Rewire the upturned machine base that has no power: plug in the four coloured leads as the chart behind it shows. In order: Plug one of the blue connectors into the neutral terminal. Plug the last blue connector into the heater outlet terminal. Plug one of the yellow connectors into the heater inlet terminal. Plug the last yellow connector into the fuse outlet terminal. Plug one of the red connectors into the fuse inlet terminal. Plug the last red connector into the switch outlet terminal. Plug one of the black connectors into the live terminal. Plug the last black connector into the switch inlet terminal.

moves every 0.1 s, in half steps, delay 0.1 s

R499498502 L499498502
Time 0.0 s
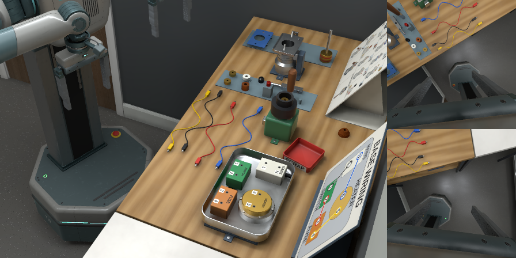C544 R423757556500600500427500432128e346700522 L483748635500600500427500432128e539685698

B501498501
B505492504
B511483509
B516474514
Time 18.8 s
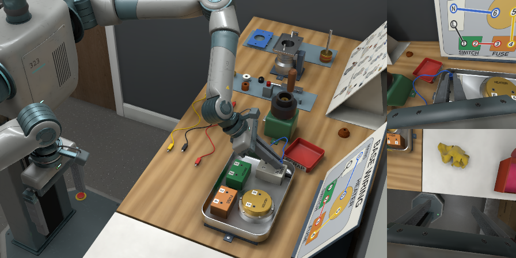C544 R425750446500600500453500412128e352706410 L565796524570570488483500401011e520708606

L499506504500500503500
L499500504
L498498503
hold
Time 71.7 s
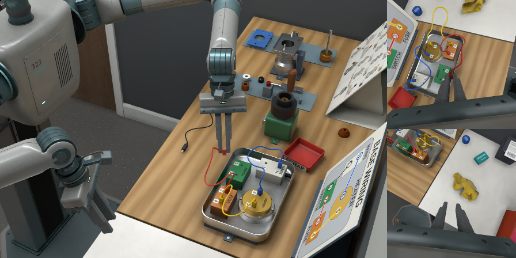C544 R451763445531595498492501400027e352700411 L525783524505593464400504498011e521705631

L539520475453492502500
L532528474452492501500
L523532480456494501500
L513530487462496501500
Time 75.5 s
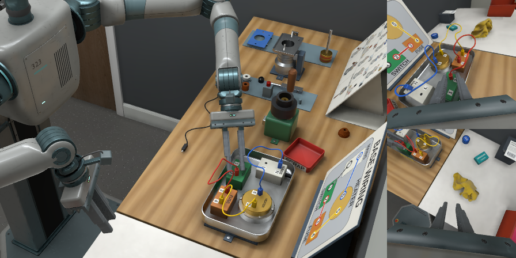C544 R451763445531595498492501400027e352700411 L532796517507567426400500491027e519731650

L496474535522506497500
L492462560535508494500
L489458583540510493500e498420506
L486462597543510493500
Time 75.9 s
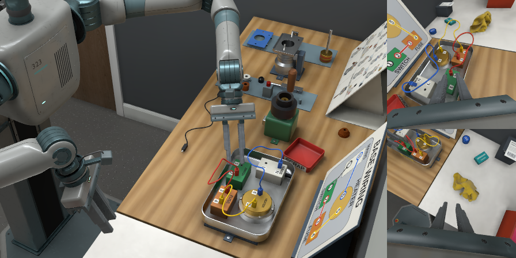C544 R451763445531595498492501400027e352700411 L532792523506576435400503494027e519725650

L487470609546512493500
L486480610548512494500
L486488613548512494500
L485492612548510494500
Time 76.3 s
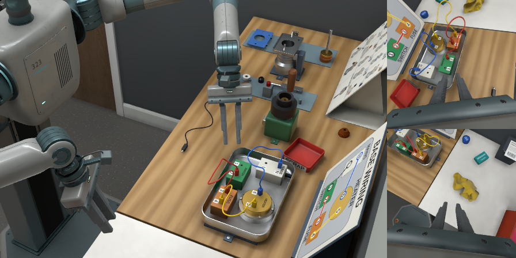C544 R451763445531595498492501400027e352700411 L530788540506589456400508502027e517713653

L486496613549510492500e493452502
L486500613549510492500
L486504613549512492500
L485506612548512494500
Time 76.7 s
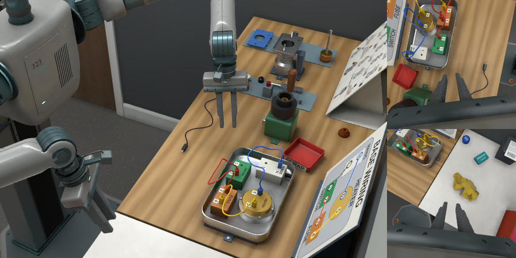C544 R451763445531595498492501400027e352700411 L528787561509598483401511511027e516705655

L485508612548512494500
L486510610548510494500e499476492
L486512613549510492500e500478487
L487514611549510492500e502484484
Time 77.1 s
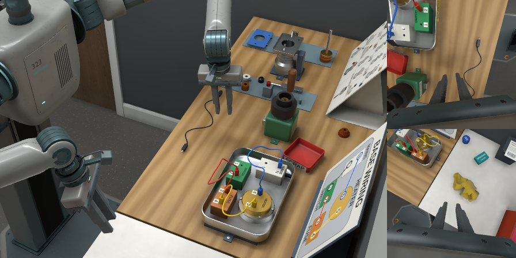C544 R451763445531595498492501400027e352700411 L526789577512599506402510519027e515702655

L486514610547510491500e503490487
L487516609546510493500e504494485
L487520609546510493500
L489524610548510494500
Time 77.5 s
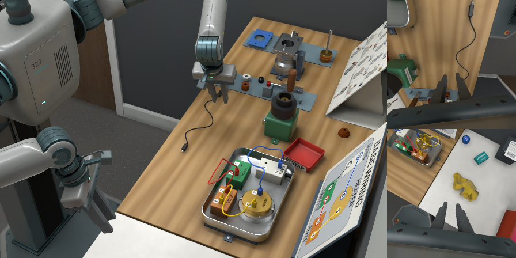C544 R451763445531595498492501400027e352700411 L524792595517594531404509528027e515700654

L490526605548512494500
L492532600548512494500
L494536586546512493500
L497534563539508492500
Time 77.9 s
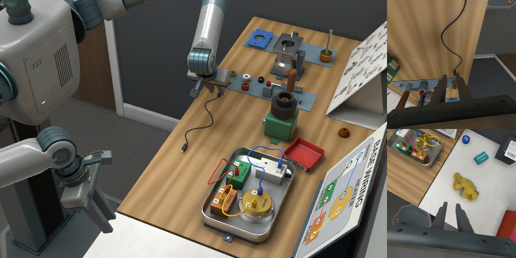C544 R451763445531595498492501400027e352700411 L522797612523582553407503536027e516702651

L500528540529506495500
L501516518518504496500
L500508510
L499502504
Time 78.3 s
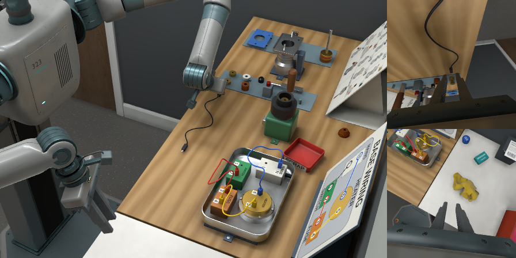C544 R451763445531595498492501400027e352700411 L522801618528571565408500539027e519706644

hold
hold
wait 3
L507518518
L513538533499502502500e498518519
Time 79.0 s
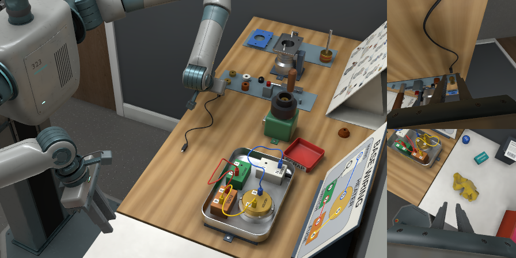C544 R451763445531595498492501400027e352700411 L522801619528571565408500540027e519707644

L516550542499504502500
L513544535
L509530522498504499500
L503514510
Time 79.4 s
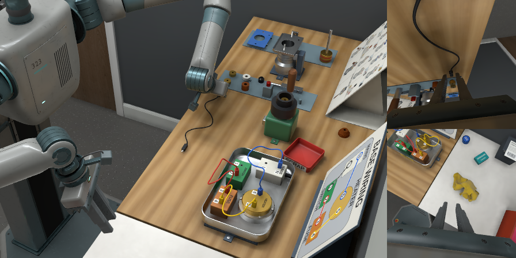C544 R451763445531595498492501400027e352700411 L525808624528571565409499541027e519710647

hold
hold
hold
L499498502500500500473
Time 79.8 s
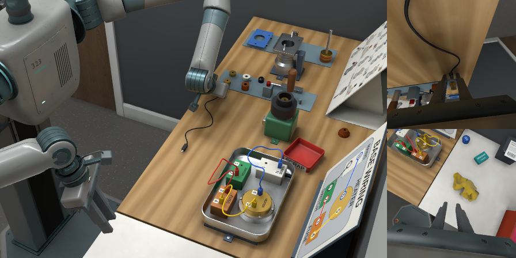C544 R451763445531595498492501400027e352700411 L525810625529571564409500542027e519711648

hold
hold
hold
hold
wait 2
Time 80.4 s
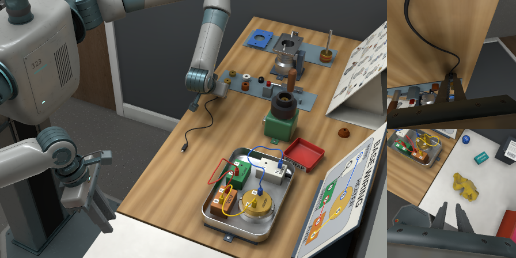C544 R451763445531595498492501400027e352700411 L525810625529571564409500542011e519711648

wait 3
L498488499494498498500
L502470491484492498500
L507448478472486496500
L512432459465480496500
L518428441461478495500
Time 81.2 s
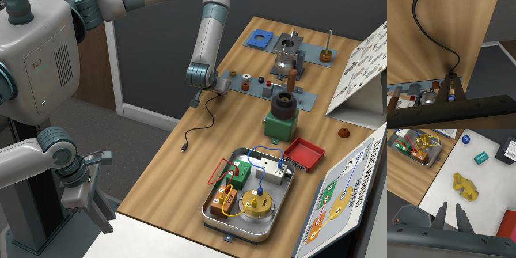C544 R451763445531595498492501400027e352700411 L526806623528575560408504539011e517708653

R499498502 L520432425459478494500
L521444413459476494500
L522456406458476493500e494480501
L522466403456476494500e497484498
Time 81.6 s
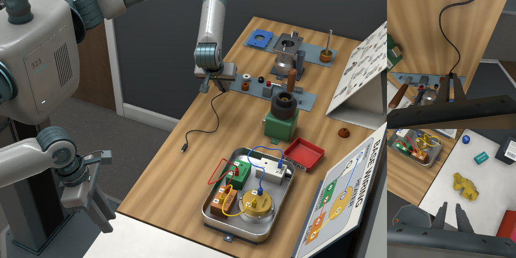C544 R451763445531595498492501400027e352700411 L529795612524586545404514524011e514702659

L522474403456478494500
L522480403456478494500
L522486403456478494500
L523490401456478494500
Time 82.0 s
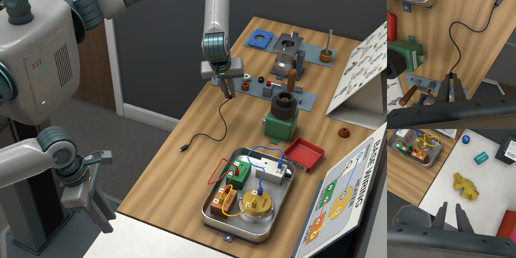C544 R451763445531595498492501400027e352700411 L533791596522594526402521507011e513700659

L523492401456478494500
L522494403456478494500e506514492
L522496403456476494500e506512492
L523496404455476493500
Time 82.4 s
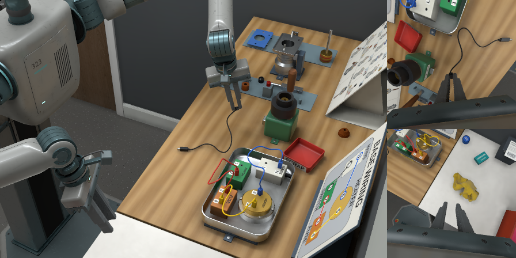C544 R451763445531595498492501400027e352700411 L537789579523597505403523489011e514702658

L523498404456476494500
L525498405456478494500
L525498405458478493500
L526500407456478491500
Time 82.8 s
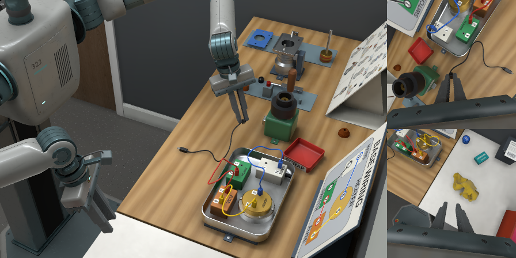C544 R451763445531595498492501400027e352700411 L541789563526595485407521470011e516705656

L528500408455478493500
L531500408455478493500
L534502410456478494500e512542471
L537502412456476494500
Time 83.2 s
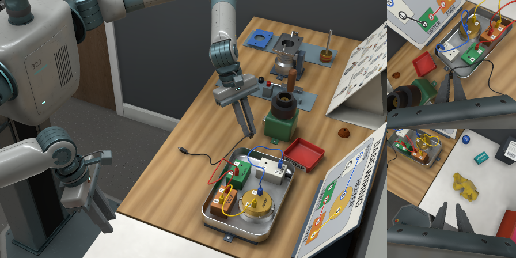C544 R451763445531595498492501400027e352700411 L547789545534587464414514452011e518713652

L538504418456476494500
L536502434459478494500
L527502455466482494500
L520500475476488495500
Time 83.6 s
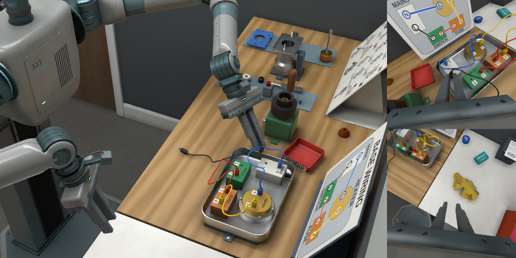C544 R451763445531595498492501400027e352700411 L552790533541577452420504440011e519720649

hold
L504498495494498498500
hold
hold
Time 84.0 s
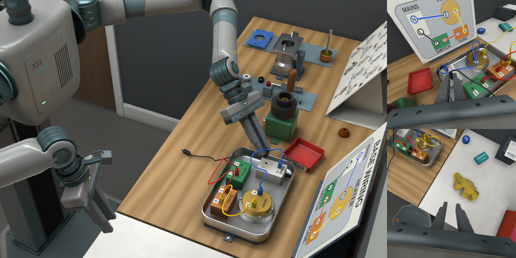C544 R451763445531595498492501400027e352700411 L555790530545571446424500435011e519725649

hold
hold
hold
hold
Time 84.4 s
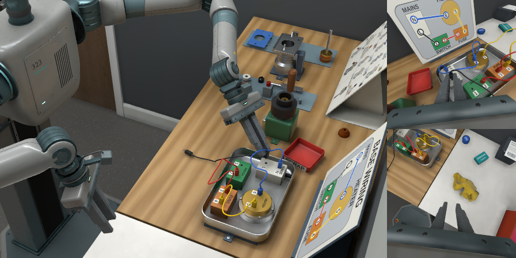C544 R451763445531595498492501400027e352700411 L555791530545571446424500435011e519725649

hold
hold
hold
hold
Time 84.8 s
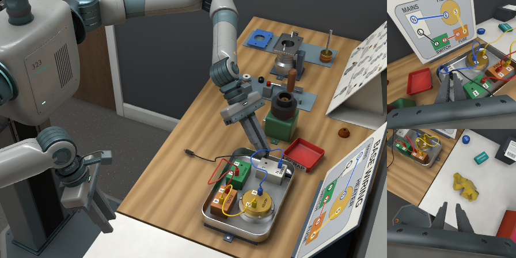C544 R451763445531595498492501400027e352700411 L555791530545571446424500436011e519725649

hold
hold
hold
hold
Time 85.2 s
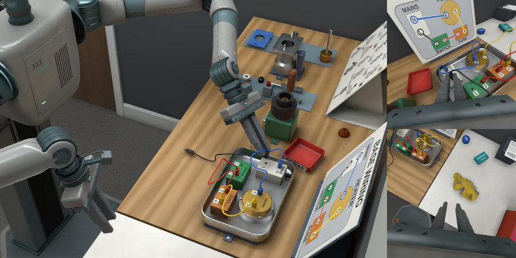C544 R451763445531595498492501400027e352700411 L555791530545571446424500436011e519725649

hold
hold
hold
hold
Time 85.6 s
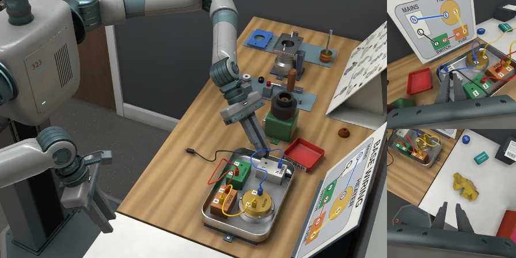C544 R451763445531595498492501400027e352700411 L555791530545571446424500436011e519725649

hold
hold
L500506500498500499500
L503514500
L503522500
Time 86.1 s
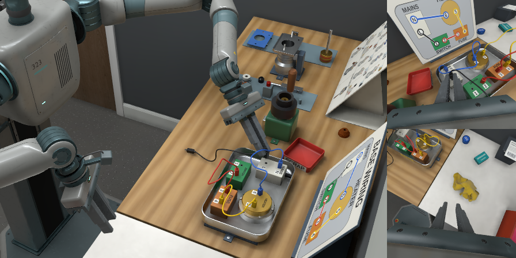C544 R451763445531595498492501400027e352700411 L555791530545571446424500436011e519725649

L501522498498500499500
L497522500
L497522500500500500500
L498528503503500502500
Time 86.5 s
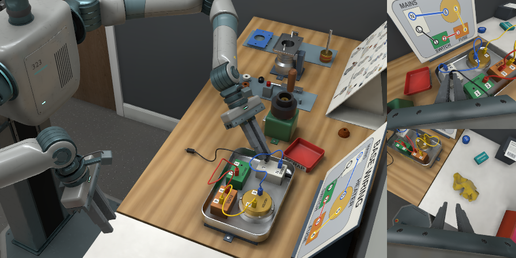C544 R451763445531595498492501400027e352700411 L555794529546570445424500435011e519728649

L498538503506500505500e504506485
L498546503e505504481
L498548503508500506500e505504481
L500542503e503508482
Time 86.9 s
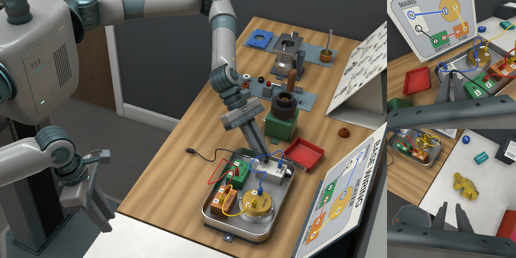C544 R450762445531595498492501400027e353700411 L555796529546570445424500436011e519729648

hold
L500524503
L500512503502500504500
L499502502
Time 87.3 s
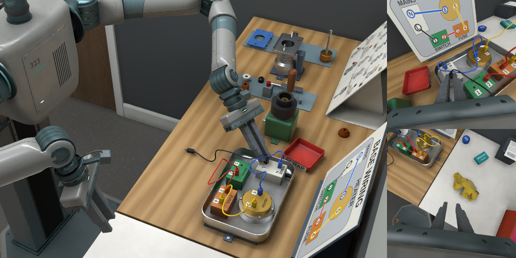C544 R451763445531595498492501400027e353700411 L555797529546570445423500436011e519729648

L499496502500500500500
L499494502
hold
hold
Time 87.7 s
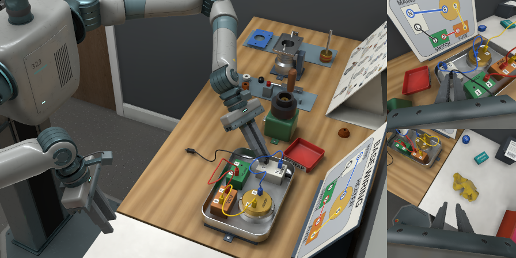C544 R451763445531595498492501400027e352700411 L555797529546570446423500436011e519729648

hold
hold
L499494502498498499516
hold
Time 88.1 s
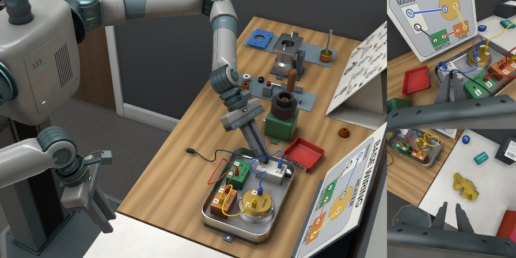C544 R451763445531595498492501400027e352700411 L555797529546570446423500436011e519729648

hold
L498500503500500500500
L495494506504500505500
L487482513512498514500
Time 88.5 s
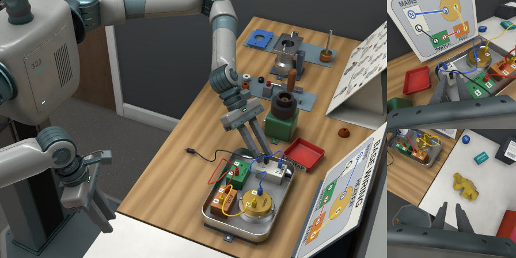C544 R451763445531595498492501400027e352700411 L555796529547570446424500435027e519729649

L475468523519494525500
L461458531526492532500
L449458537530490536500
L442462536532490537500e504430465
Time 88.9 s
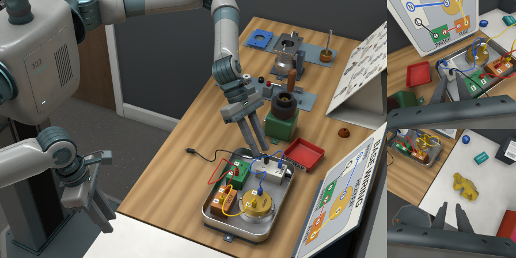C544 R451763445531595498492501400027e352700411 L551791533538581455426497433027e520721647

L433470534534490538500e504438455
L429478534532490540500e504450452
L426486531532490540500e505464448
L424492530532490540500e505476451
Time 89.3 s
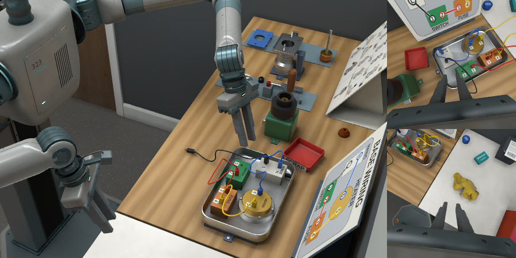C544 R451763445531595498492501400027e352700411 L541787538521594472431494428027e520711642

L424498527532490540500e505482444
L423504524532490540500
L423508521532490540500
L424512520532490540500
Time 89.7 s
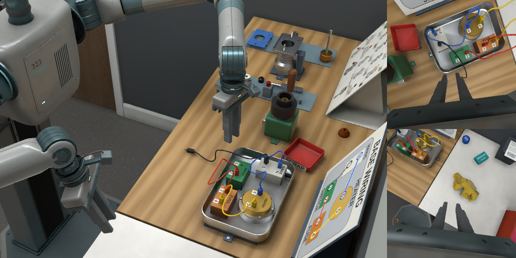C544 R451763445531595498492501400027e352700411 L528787542500600491437493422027e521707634

L426514521532490540500
L426518521532490540500
L427522522532490537500
L427526522532490537500
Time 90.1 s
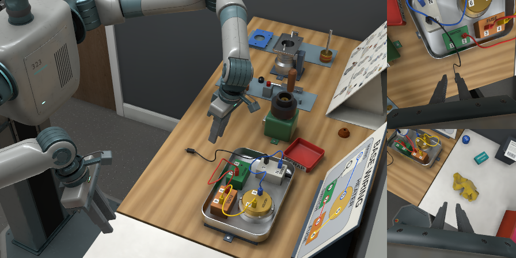C544 R451763445531595498492501400027e352700411 L515790546475596511444494417027e522710622

L432534523532490537500
L439540521532490540500e501552440
L451542518528490536500
L466536512521492529500
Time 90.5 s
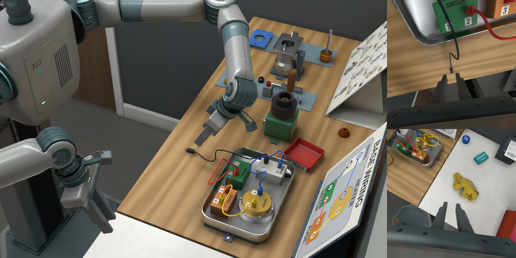C544 R451763445531595498492501400027e352700411 L505795549456587524449498414027e522716616

L480524510514494518500
L490514507508498509500
hold
L498502503
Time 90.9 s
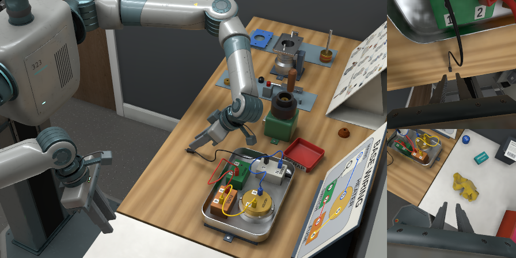C544 R451763445531595498492501400027e352700411 L502800550446579529452500412027e522722611

L499500502
hold
hold
L490522510495500494500
L482544517491502488500
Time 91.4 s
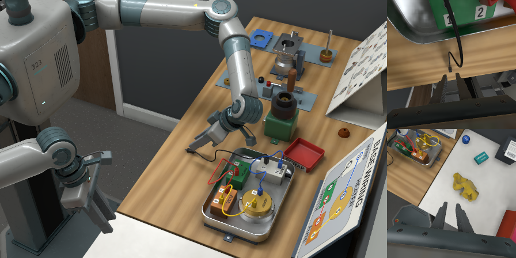C544 R451763444531595498492501400027e352700411 L502800550447579529452500412027e522722610

L477556520489502481500
L479550517489502481500
L487532510
L494516505495500494500
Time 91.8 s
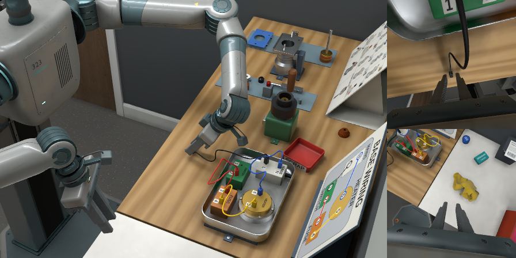C544 R451763445531595498492501400027e352700411 L498809552455586525451500413027e522724616

hold
L499500502
hold
L498500503500500500473
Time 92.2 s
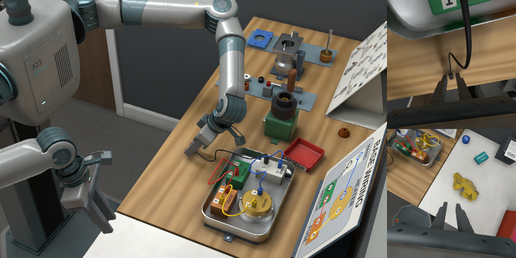C544 R451763444531595498492501400027e352700411 L498810552456586524451500413027e522724617

hold
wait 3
L499498502
L499494502498502499500
L499480502492504491500
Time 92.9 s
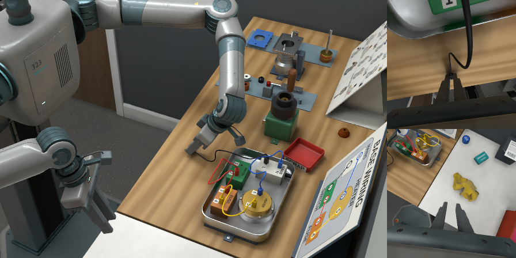C544 R451763445531595498492501400027e352700411 L498810552456586525451500413011e522725617

L500460503484510485500e500460526
L504440501474514478500e499440547
L511426499470518474500
L520424493465520473500
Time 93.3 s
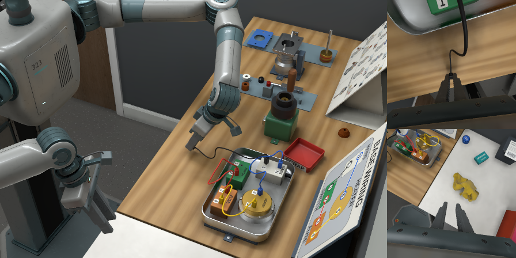C544 R451763445531595498492501400027e352700411 L499803552465592518446496416011e522719620

L531428489465520473500
L545440484466520472500
L553452483466520472500
L560466478466520472500
